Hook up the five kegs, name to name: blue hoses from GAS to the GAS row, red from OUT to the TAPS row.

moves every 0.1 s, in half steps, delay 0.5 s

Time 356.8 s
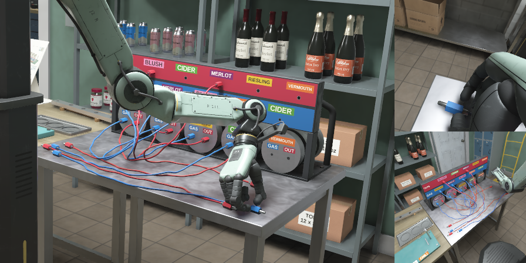C515 R545642585533592480436506424012t522534629i523579631m508552590r486548579e464571593

Rt500502500i500495500
Rt500501499i500498499
Rt501506496i501493495m500500497r500501498
Rt502511494i503489493m500499496r501500496
R502512500t502514493i503488493m500500496
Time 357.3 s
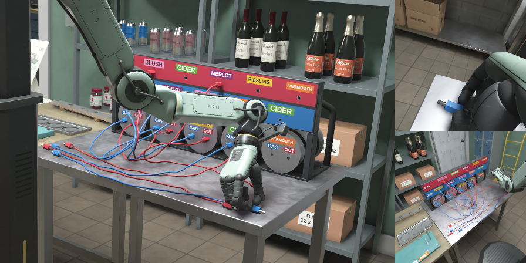C515 R544642585532593480436505423003t522539629i524571631m508552590r486548579e465570594

R502502500t502515493i503486493m500500496r501500496
R502492500m500500496r500500496
R502482500t502515493m500500496
R500476500t502513494i497489493m500500496r500501497
R498484500t502508496i496492495m500500496r500501497
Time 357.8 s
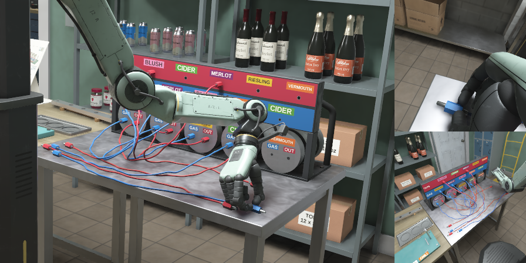C515 R544643585531593480436505423002t522539629i525569630m508552586r486548576e465571593

Rt503506498i497493496m500500496r500501497
Rt503507497i500493496m500501497r500501498
Rr500502499
Rm500502499r500502499
hold
